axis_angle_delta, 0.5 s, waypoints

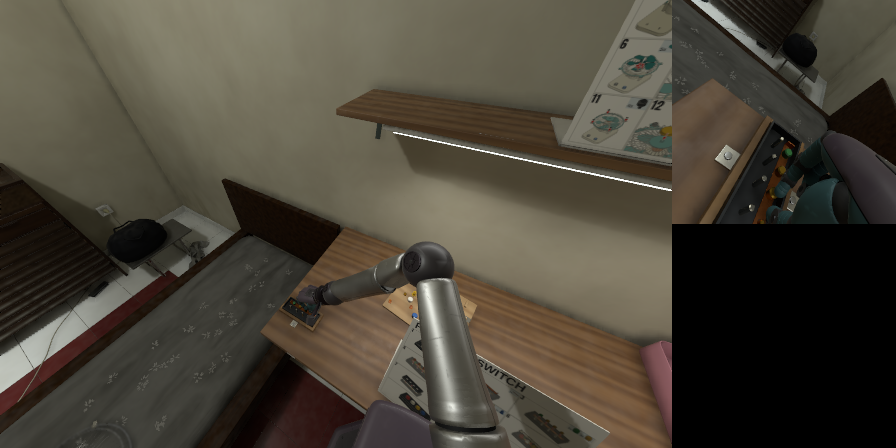R 308 512 37, 0 2 -100, -2 100 2, 3, tips 15 32 124, 16 56 123, 7 44 74, -10 40 66, -22 40 59. Base. Camera 11 197 895, 62 38 -69, 52 -85 0

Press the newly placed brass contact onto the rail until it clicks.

position: 0.9 -1.4 2.9; rotation: -0.31 0.05 -0.95 3.3; gripper: 1.5; thumb: 0.0 -0.3 0.0; index: -0.3 1.8 0.4; middle: 0.0 0.0 0.0; ring: 0.0 0.0 -0.1; little: 0.0 0.0 0.0
base: 0.0 0.0 0.0
